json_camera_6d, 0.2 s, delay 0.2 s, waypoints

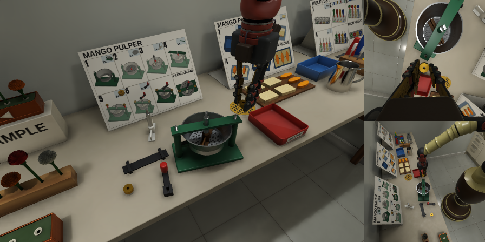R 173 -61 542, 7 75 66, -68 -44 58, 25. Base. Camera 506, -7 -75 -65
{"arm": {"position": [0.173, -0.061, 0.542], "rotation": [-0.729, 0.487, -0.481, -0.681, -0.444, 0.582], "gripper": 0.025}, "base": [0.000, 0.000, 0.000]}

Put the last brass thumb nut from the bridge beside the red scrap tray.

{"arm": {"position": [0.181, -0.064, 0.544], "rotation": [-0.943, 0.267, -0.199, -0.324, -0.605, 0.727], "gripper": 0.016}, "base": [0.000, 0.000, 0.000]}
